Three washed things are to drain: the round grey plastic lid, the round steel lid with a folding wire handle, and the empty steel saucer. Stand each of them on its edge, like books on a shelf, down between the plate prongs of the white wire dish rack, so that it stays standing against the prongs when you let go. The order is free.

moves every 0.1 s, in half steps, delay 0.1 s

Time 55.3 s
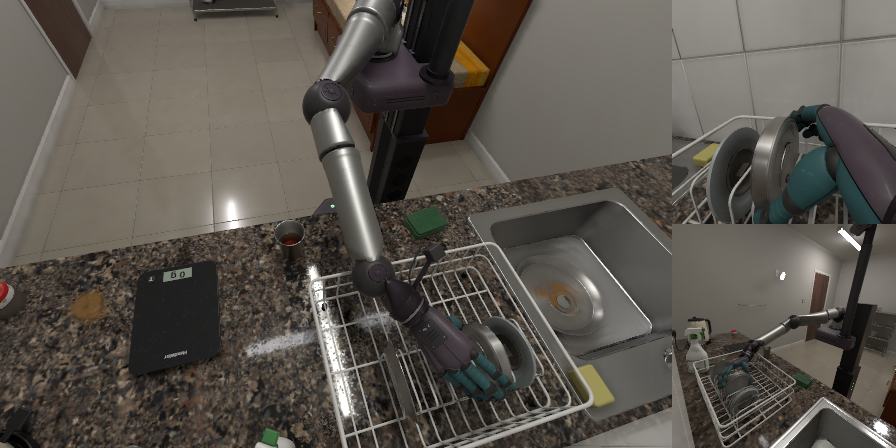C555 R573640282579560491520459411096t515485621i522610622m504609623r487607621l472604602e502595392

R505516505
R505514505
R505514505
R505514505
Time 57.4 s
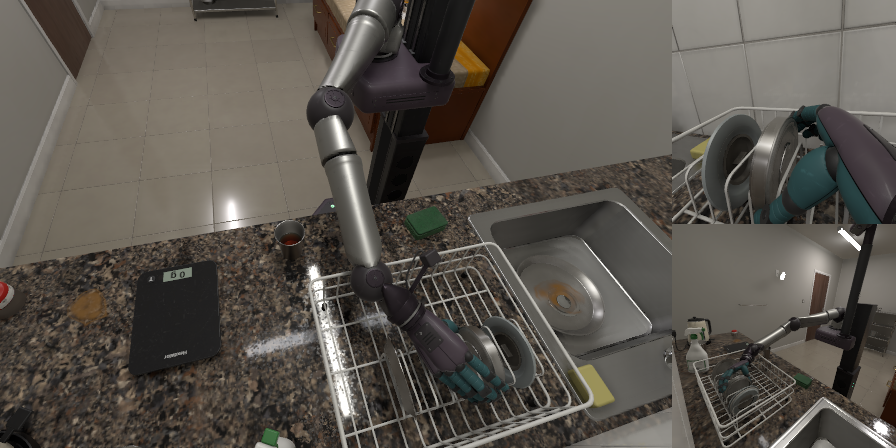C555 R573645282579560490520459411096t514486621i521610621m504609623r487607621l472604602e504599392

Rt500497498i500504498m500503498r500504498l499503498
Rt499496497i500505496m500506496r500507496l498509494
Rt500491495i500508494m500509494r500512492l498513489
Rt499493496i500505497m500507496r500509494l499511491
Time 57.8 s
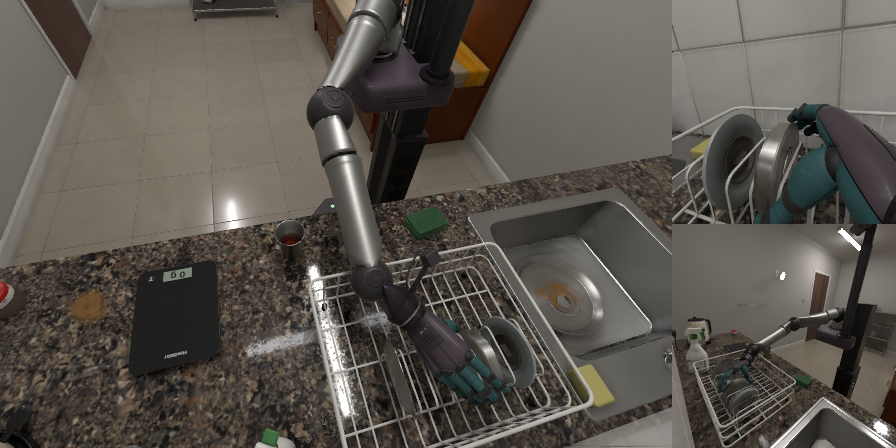C555 R573645283579560490520459411096t514481619i521614618m504614620r487612618l472609599e504599392

Rt498496498l500505495
R501492504t501499499l500501499
R499480510
R497464520
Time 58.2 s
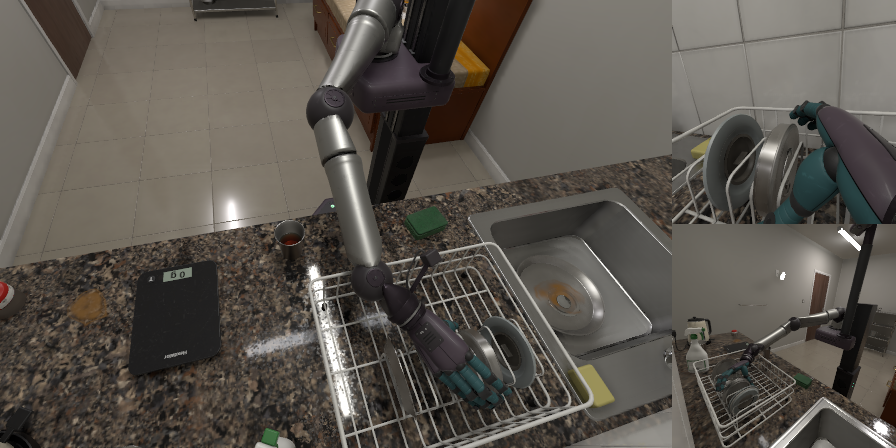C555 R573645283579560491520459411096t514475616i521619616m504619617r487620614l472615594e503599392

R491440533
R483422546
R473410559
R468410568
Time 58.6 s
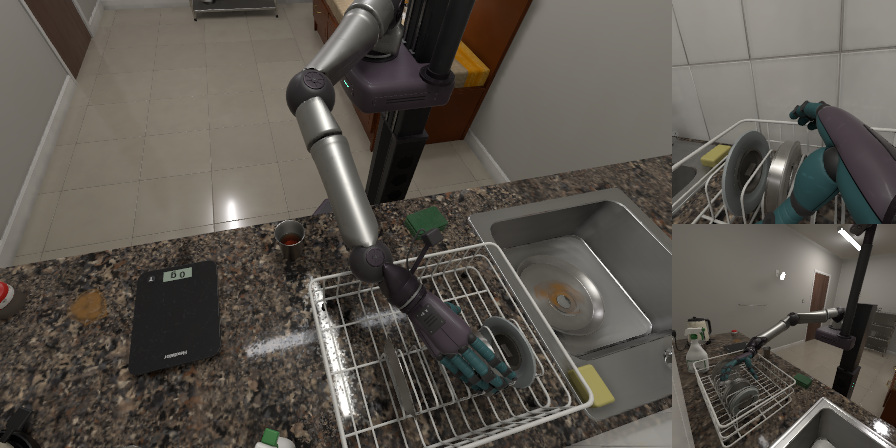C555 R571634288579560490520459411096t515475615i521619616m504619617r487620614l472615594e493592395

R460416577
R458426579
R458444575
R466460564502498500500
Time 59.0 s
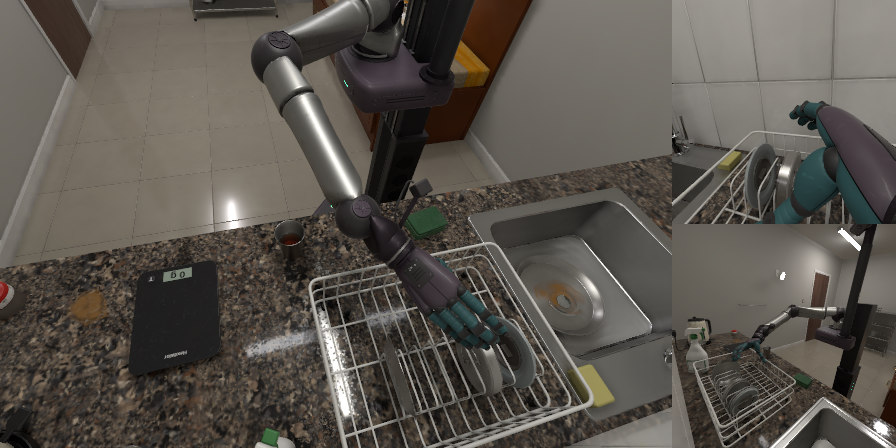C555 R564620301579560490520459411096t515475615i521619616m504619617r487620614l472615594e477580404

R482478542
hold
R501498506
hold
